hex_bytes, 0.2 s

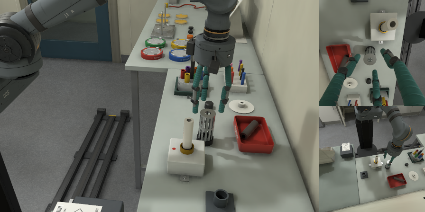R 142 467 734, -1 100 0, -83 -1 -56, 70. Base. Camera 613, 1 54 84, 100 -1 0

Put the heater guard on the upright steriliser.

7CF77E8487F68106B5745800800800
